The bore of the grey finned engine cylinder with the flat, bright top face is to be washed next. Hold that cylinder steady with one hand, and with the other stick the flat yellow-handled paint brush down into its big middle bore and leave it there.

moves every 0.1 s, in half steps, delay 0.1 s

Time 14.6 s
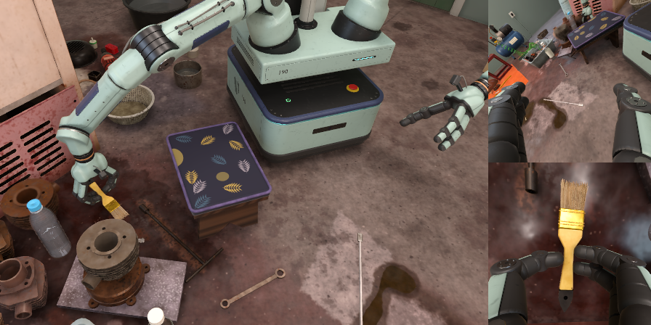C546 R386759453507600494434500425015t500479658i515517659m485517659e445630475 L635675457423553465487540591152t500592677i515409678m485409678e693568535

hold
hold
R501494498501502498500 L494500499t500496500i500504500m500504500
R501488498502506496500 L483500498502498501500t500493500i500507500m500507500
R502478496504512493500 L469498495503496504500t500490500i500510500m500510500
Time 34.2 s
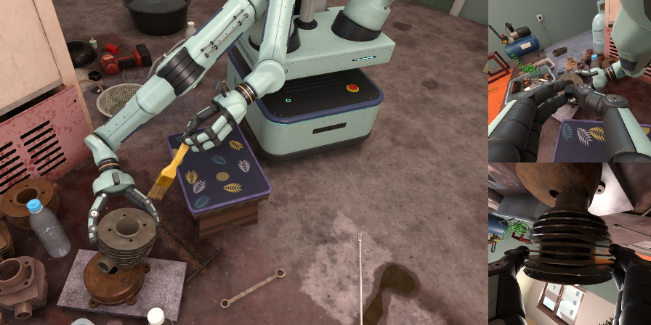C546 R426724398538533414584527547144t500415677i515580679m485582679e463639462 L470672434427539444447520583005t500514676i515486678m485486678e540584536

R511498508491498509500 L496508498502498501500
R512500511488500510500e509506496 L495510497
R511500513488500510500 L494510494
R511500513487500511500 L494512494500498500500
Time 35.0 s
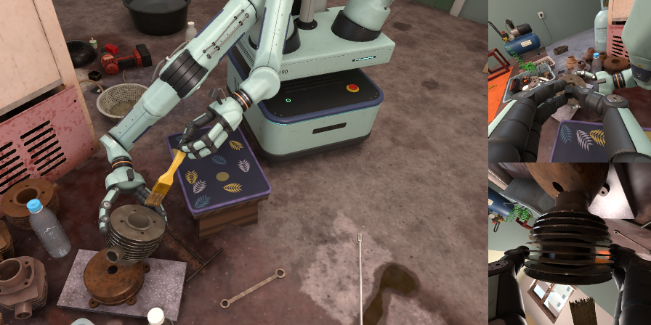C546 R431725402534525409577548542144t500415677i515581679m485582679e465639461 L468676432428540443446519582005t500514676i515486678m485486678e539589534

R510504512487500511500 L496510495
R508504511488500510500 L496510495500498500500
R506502510490500506500 L496510495
R505502507491498504500 L496506495
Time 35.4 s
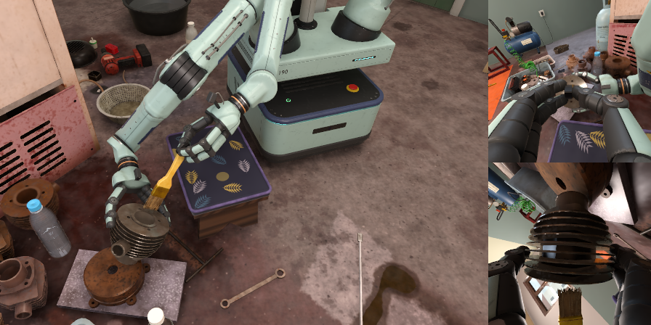C546 R433726405532519407572558537144t500416677i515581678m485583678e464641462 L467679431429540442445518581005t500514676i515486678m485486678e539592533

R504500505495498502500 L499502497
R502498501497500501500 L498502499
R500498500m500468505
Re505504498
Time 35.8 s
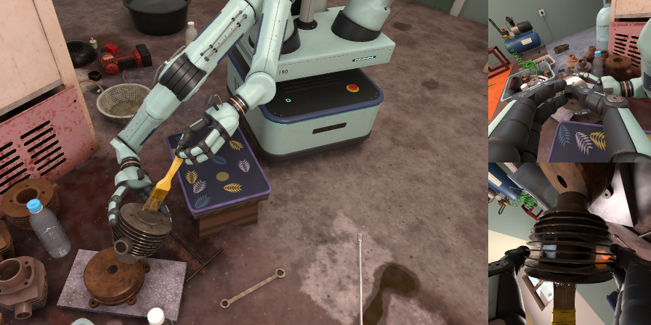C546 R434727406532517407570562535144t500416677i515581678m485583678e464643463 L466680430429540442444518581005t500514676i515486678m485486678e539593533

hold
R498496499 Lt500483492m500516493
hold
Le511490488
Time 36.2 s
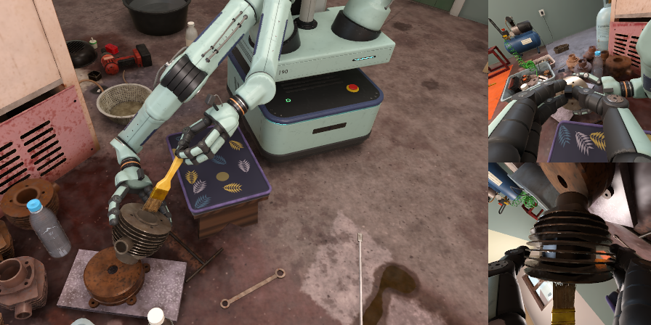C546 R434727406532516407570562535144t500416677i515581678m485583678e464644463 L466680430429540442444518581005t500514676i515486678m485486678e538593533

Le522482476
Le528480469
Le530482469
Le530484469
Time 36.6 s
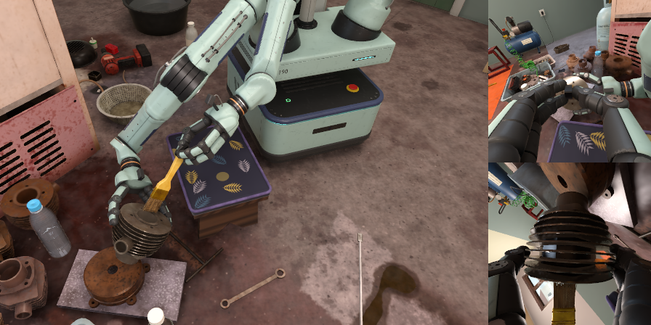C546 R434727406532516407570562535144t500416677i515581678m485583678e464644463 L466680430429540442444519581005t500514676i515486678m485486678e542591528

Le530486469
Le530488469
Le527494471
L499502502
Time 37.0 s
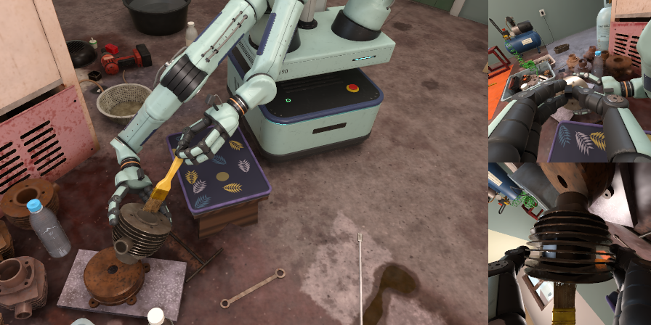C546 R434727406532516407570562535144t500416677i515581678m485583678e464644463 L466680430429540442444519581005t500514676i515486678m485486678e550587520

L498510504498500499500
L494514506495502497500
L494518503493502496500
L489520499494500499500
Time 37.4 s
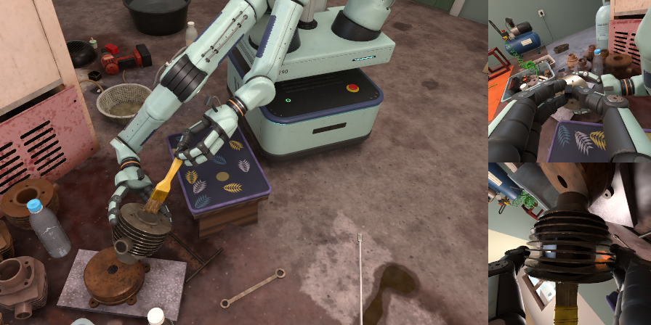C546 R434727406532516407570562535144t500416677i515581678m485583678e464644463 L465683431429539442445521581005t500514676i515486678m485486678e549589521

L488524493496500500500
L486528488
L484528483
L484532480
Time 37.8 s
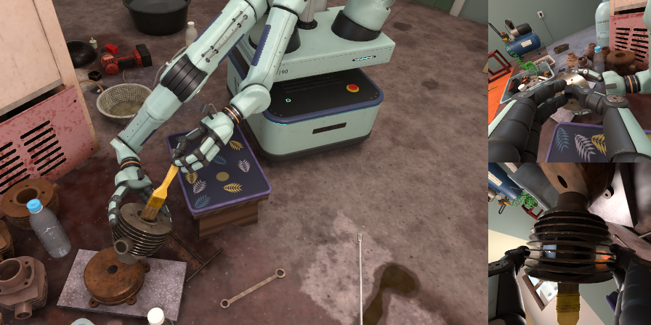C546 R434727406532516407570562535144t500416677i515581678m485583678e464644463 L462688429429538441446524580005t500514676i515486678m485486678e546596521

L482534479
L481536481
L481534481
L482536479
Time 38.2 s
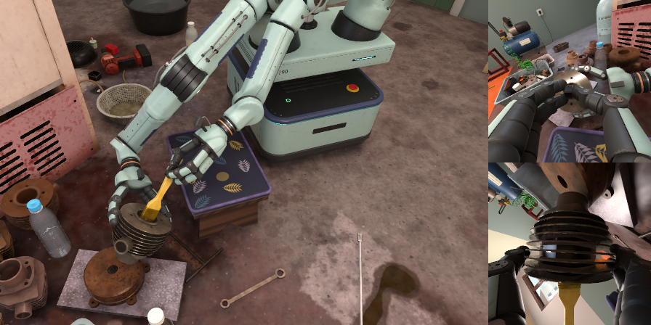C546 R434727406532516407570562535144t500416677i515581678m485583678e464644463 L458697424429538441445524580005t500514676i515486678m485486678e546610518

L482536479
L484534480
L483532482
L484528483
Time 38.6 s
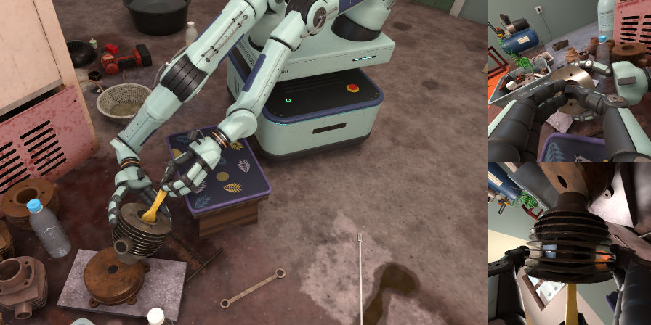C546 R434727406532516407570562535144t500416677i515581678m485583678e464644463 L454704420429538441446524580005t500514676i515486678m485486678e548621515

L485526485
L486520488
L490518490
L491512491
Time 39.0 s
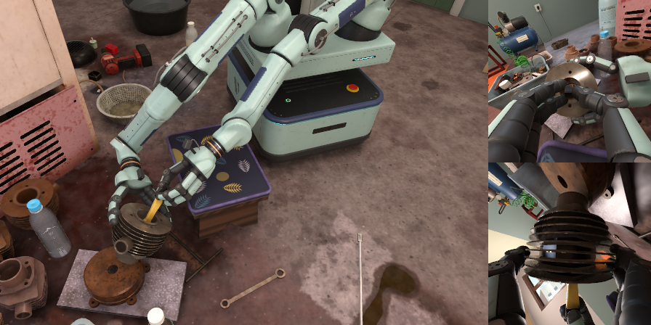C546 R434727406532516407570562535144t500416677i515581678m485583678e464644463 L451709416429539441445524580005t500514676i515486678m485486678e551635514

L495510493
L497506496e518536496
Le514518491
hold
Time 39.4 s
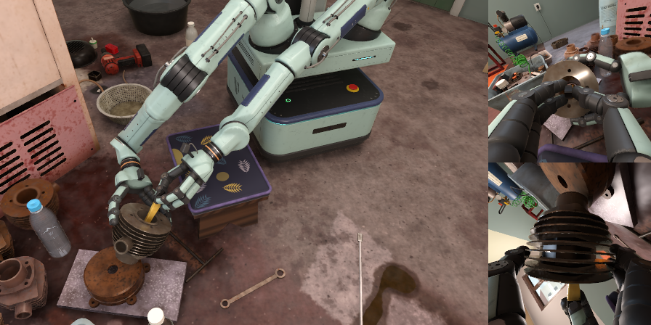C546 R434727406532516407570562535144t500416677i515581678m485583678e464644463 L450711415429538441445523580005t500514676i515486678m485486678e555645514

L500500500
hold
hold
hold
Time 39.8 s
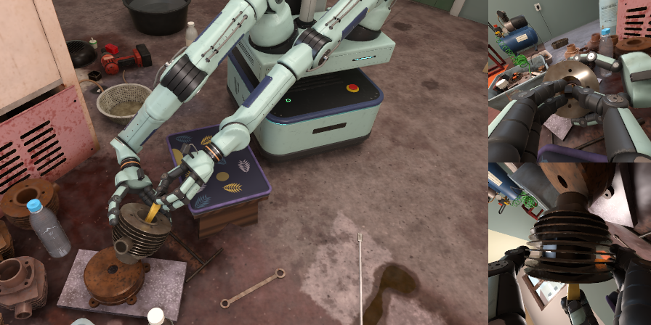C546 R434727406532516407570562535144t500416677i515581678m485583678e464644463 L450712415429538441445524580005t500514676i515486678m485486678e556647513

hold
Lt500486494i500513495m500514494
Lt500494498i500505498m500506498
Lt500501500i500499500m500499500
hold
Li500499500m500499500
Lt500500499m500499500
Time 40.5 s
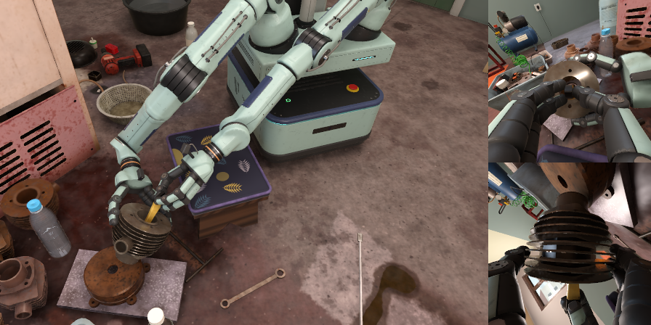C546 R434727406532516407570562535144t500416677i515581678m485583678e464644463 L450711415429538441445524580009t500516677i515485678m485484678e556647513

Lt500502500i500498500m500498500
Lt500507500i500494500m500494500
Lt500510500i500492499m500492499
Lt500507500i500494500m500494500
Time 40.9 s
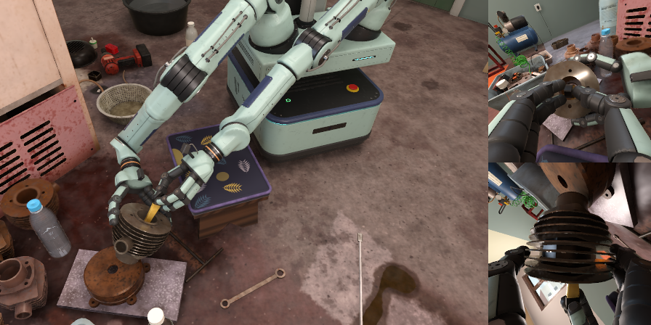C546 R434727406532516407570562535144t500416677i515581678m485583678e464644463 L450711415429538441445524580013t500518676i515483678m485482678e556647513

Lm500497500
Ri500470504m500467505
Lt500501500i500498500m500499500
L501496503t500505500i500495500m500495500
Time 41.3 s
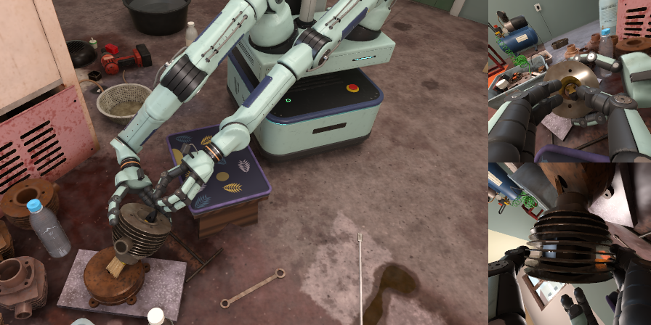C546 R434727406532516407570562535144t500416677i515581678m485583678e464644463 L450711415429538441445524580025t500525676i515477678m485477678e556647513

L503494504t500508500i500492500m500492500
L509490509t500511500i500489500m500489500
L515488515
L523482517
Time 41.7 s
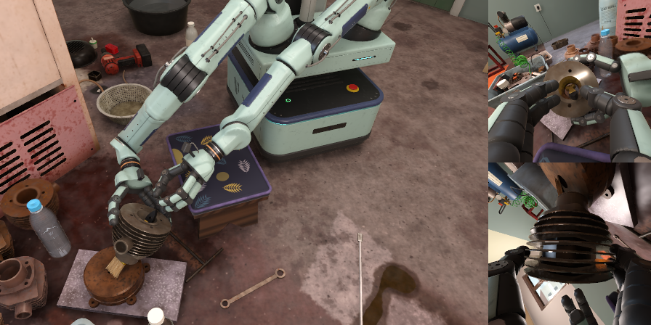C546 R434727406532516407570562535144t500416677i515581678m485583678e464644463 L451711416429538441446524581039t500532676i515470678m485470678e554640512

L529478522
L536472526t500502500i500498500m500497500
Re501498498 L540468526t500505500i500495500m500495500e499412497
L546464529t500505500i500495500m500495500e505412498
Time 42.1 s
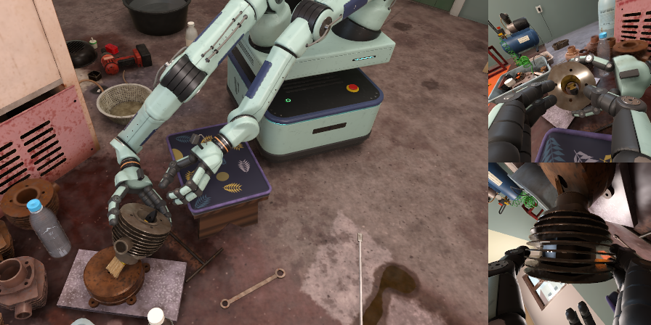C546 R434727406532516407570562535144t500416677i515581678m485583678e464644463 L458705421429538441445524580051t500537676i515464678m485464678e551617512

L549458531
L552456530
L552456530
L548458528
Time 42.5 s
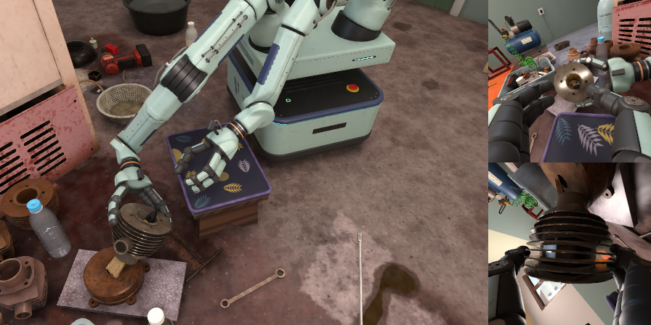C546 R434727406532516407570562535144t500416677i515581678m485583678e464644463 L468697427429538440445524580059t500542676i515460678m485460678e553602512

L543462525
L534470521
L522480514
L510490507
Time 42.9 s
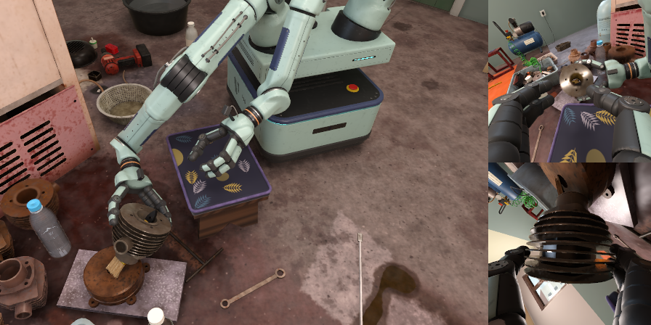C546 R434727406532516407570562535144t500416677i515581678m485583678e464644463 L479689432429538440445524580059t500542676i515460678m485460678e556588514

L503496504
hold
hold
L500500500
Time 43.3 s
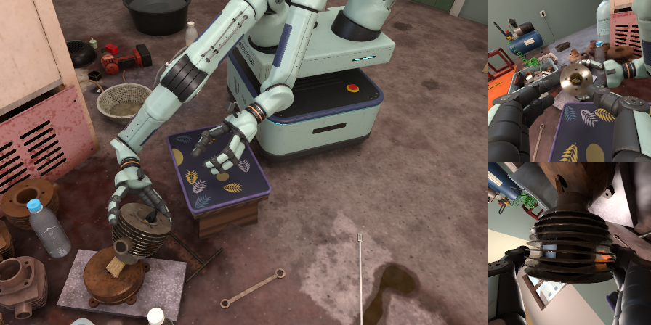C546 R434727406532516407570562535144t500416677i515581678m485583678e464644463 L479688433429538441445524580059t500542676i515460678m485460678e556587514

hold
R498496499
R496494495503500495500
R491490491506500492500t500536505m500466505
R486488484510502490500
R482488479511502488500
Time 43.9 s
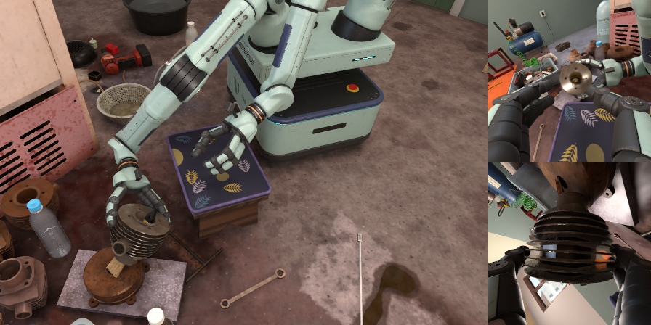C546 R433727405533518407572559537144t500416677i515581678m485583678e464644463 L479688433429538441445524580059t500542676i515460678m485460678e556587514

R481486476512502486500
R477484479515502485500
R478484477516502483500
R477486474516502483500
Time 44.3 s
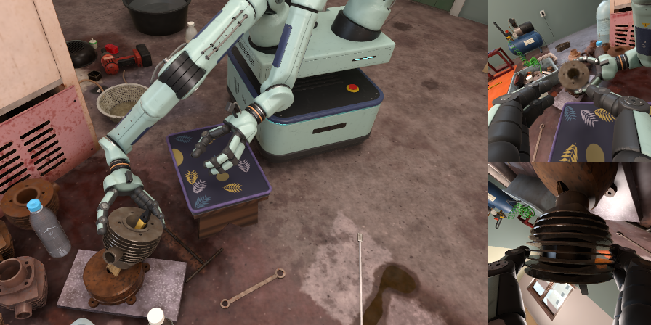C546 R429725400534524409578547541144t500416677i515582678m485583678e463641463 L479688433429538441445524580059t500542676i515460678m485460678e556587514

R477488474513502484500
R477488474512502486500
R478488477511502488500
R479490480511502488500
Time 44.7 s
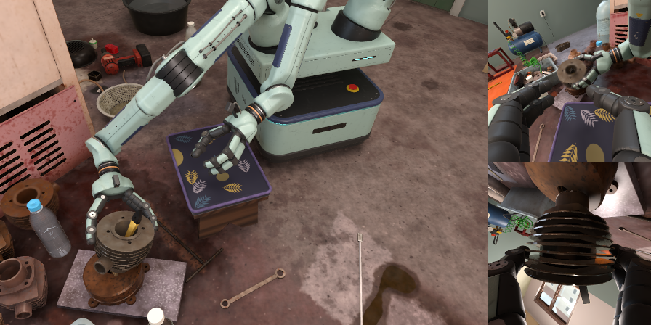C546 R424724394537531412583531546144t500416677i515582678m485583679e461640464 L479688433429538441445524580059t500542676i515460678m485460678e556587514

R483490482510502490500
R486490484508502493500
R489490487506502494500
R490490493503502495500
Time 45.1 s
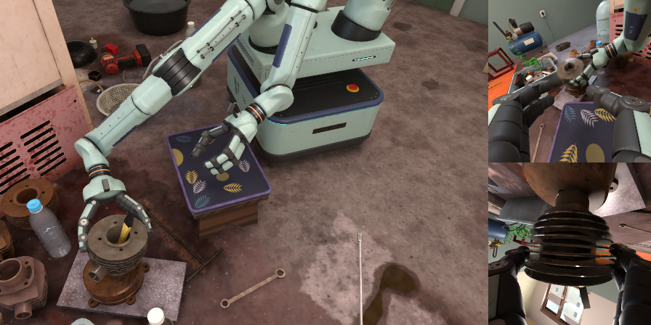C546 R421724391539535415586521547144t500416677i515581678m485583679e460641465 L479688433429538441445524580059t500542676i515460678m485460678e556587514

R493490496e502506501
hold
hold
hold
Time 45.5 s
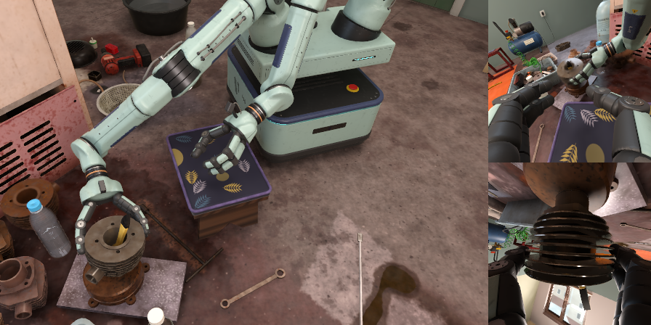C546 R420724390539536415586518547144t500416677i515581678m485582679e459642465 L479689433429538441445524580059t500542676i515460678m485460678e556587514

R497490496498500499500
R492490494499500497500
R487490491501500494500t500538504m500470504
R481488490503500490500
R480488487501500489500
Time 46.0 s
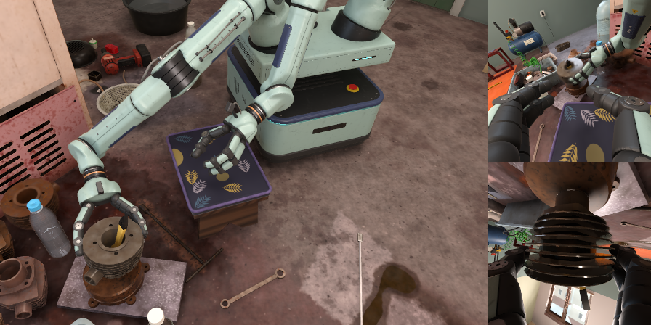C546 R419724389540537416587515548144t500416677i515581678m485582679e458643467 L479689433429538441445524580059t500542676i515460678m485460678e556587514

R482490488501502489500
R487490491503502490500
R489492494502500492500
R492494498500500496500
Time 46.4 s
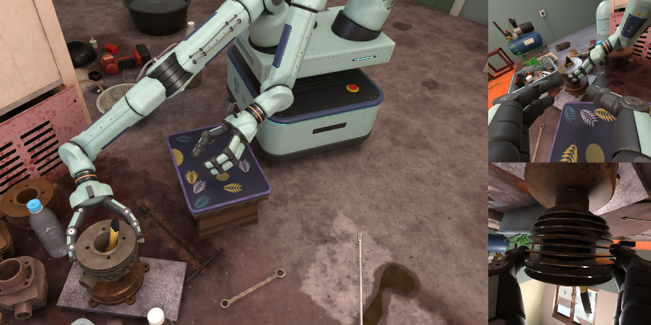C546 R415725386543537418588503548144t500416677i515581678m485583679e452650474 L479689433429538441445524580059t500542676i515460678m485460678e556587514

R496494500499500497500
hold
hold
R500500500499500502500t500529505i500478504m500478504
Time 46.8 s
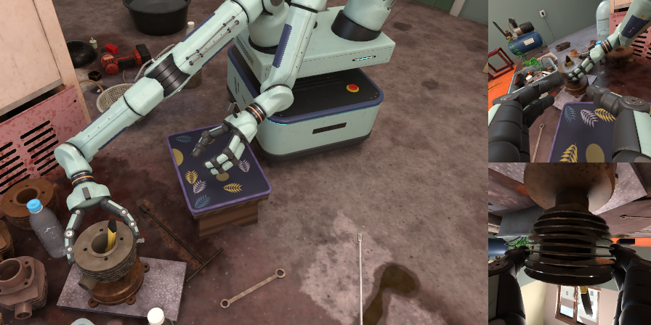C546 R414725386545537419588500548144t500416677i515581678m485582679e450651476 L479689433429538441445524580059t500542676i515460678m485460678e556587514

Rt500510503i500493502m500493502
Rt500499500i500501500m500501500
hold
Ri500501500m500501500
Rt500501500i500501500m500501500
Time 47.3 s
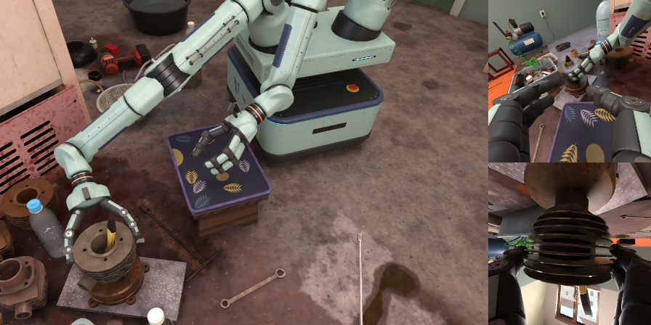C546 R414725386544537418588501548149t500412676i515583678m485584678e450651476 L479688433429538441445524580059t500542676i515460678m485460678e556587514

Rt500499500i500503500m500503500
Rt500495500i500507500m500505500
Rt500495500m500505500
Ri500504500
Rt500500501
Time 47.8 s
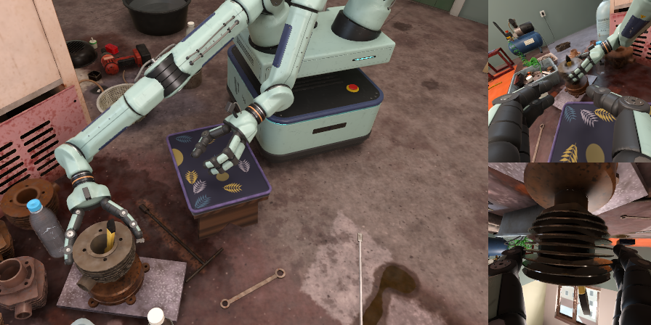C546 R414725386544537418588501548152t500407676i515590678m485590678e450651476 L479688433429538441445524580059t500542676i515460678m485460678e556587514

R497500505
R493500512
R490498519t500501500
R486496526
R481490535
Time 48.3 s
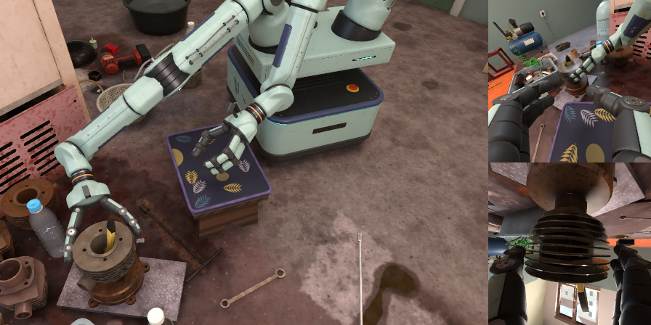C546 R413725389544537418588501548152t500408677i515590678m485590678e450650476 L479688433429538441445524580059t500542676i515460678m485460678e556587514

R477486542
R476476549e496478495
R476466553
R481456553
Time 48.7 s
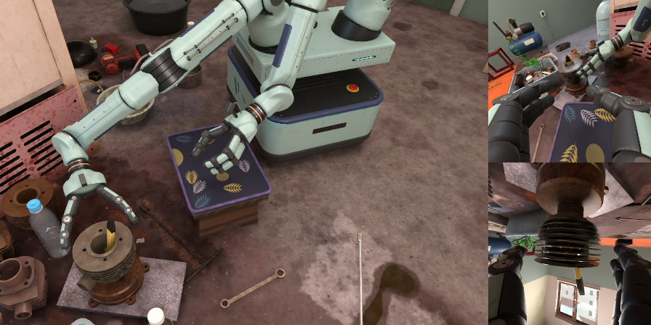C546 R408722397544538418588501548152t500408677i515590678m485590678e449646476 L479688433429538441445524580059t500542676i515460678m485460678e556587514

R484448551
R489448546
R493454539
R495466527
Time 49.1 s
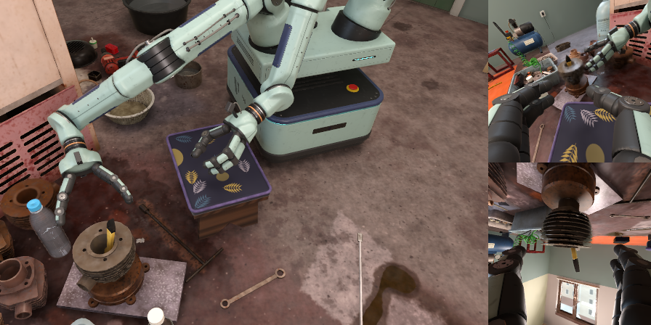C546 R405712408543538418588502547152t500408677i515590678m485590678e448636473 L479688433429538441445524580059t500542676i515460678m485460678e556587514

R498476517e499488497
R500488509
hold
R501498498
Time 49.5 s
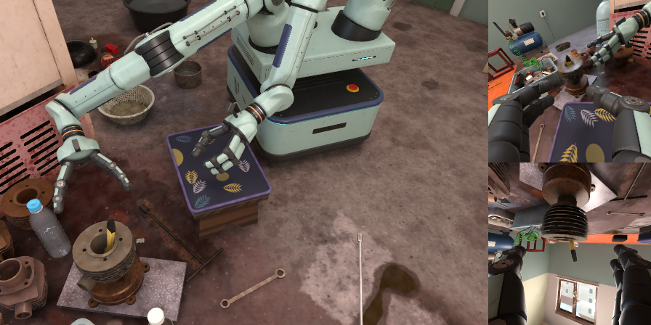C546 R404706413544538418588501548152t500408677i515590678m485590678e448632472 L479688433429538441445524580059t500542676i515460678m485460678e556587514

hold
hold
hold
hold
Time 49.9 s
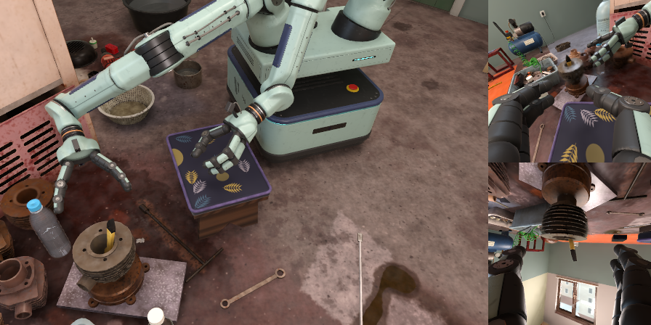C546 R404706412544537418588501548152t500408677i515590678m485590678e448632472 L479688433429538441445524580059t500542676i515460678m485460678e556587514

hold
hold
hold
hold
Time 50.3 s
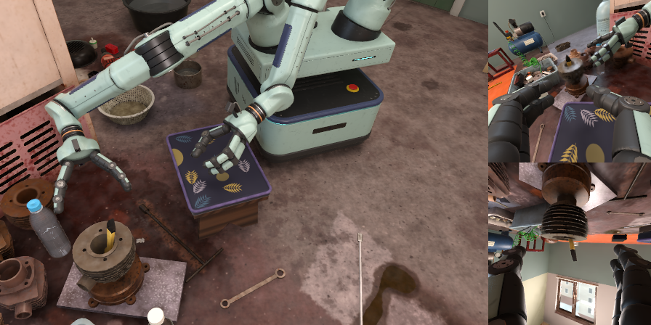C546 R404706413544537418588501548152t500408677i515590678m485590678e448632472 L479688433429538441445524580059t500542676i515460678m485460678e556587514

done
